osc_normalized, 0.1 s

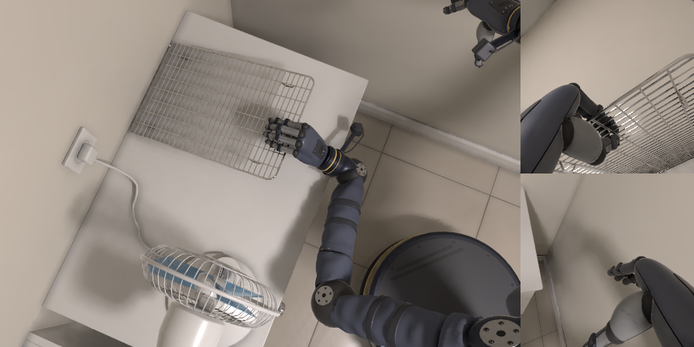R 600 9 316, 0 0 -100, 100 0 0, 96, tips 15 -12 123, 21 106 124, 4 106 125, -13 107 122, -28 104 102. L 635 381 107, 72 68 -16, -12 -11 -99, 0, tips 15 -32 123, 21 -46 124, 4 -47 123, -13 -47 121, -27 -49 109. Camera 325 537 1207, 19 -8 -98, -38 -92 0

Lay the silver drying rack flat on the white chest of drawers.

[0.000, 0.000, 0.000, 0.000, 0.000, 0.000, -1.00, 0.000, 0.000, 0.000, 0.000, 0.000, 0.000, 0.000, 0.000, 0.000, 0.000, 0.000, 0.000, 0.000, 0.000, 0.000, -0.014, -0.011, 0.037, 0.028, -0.033, -0.001, 1.00, 0.000, 0.000, 0.000, 0.000, 0.000, 0.000, 0.000, 0.000, 0.000, 0.000, 0.000, 0.000, 0.000, 0.000, 0.000]
